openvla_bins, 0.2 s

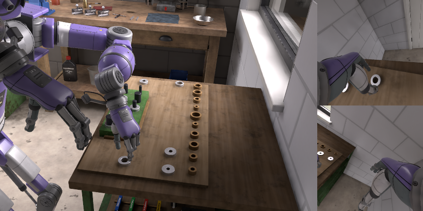R -194 49 611, -4 86 51, 97 15 -17, 96, tips 15 -12 123, 21 106 124, 4 106 125, -13 107 122. L -106 142 984, -5 86 51, -60 -43 67, 33, tips 15 -13 124, 15 -80 126, 7 -44 74, -10 -40 66. Base. Camera 690, 4 -86 -51

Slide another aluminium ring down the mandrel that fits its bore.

128 128 128 128 128 128 255 128 128 128 128 128 128 128 128 128 128 128 128 128 129 129 128 128 128 90 128 128 128 128 128 128 128 128 128 128 128 128 128 128 128
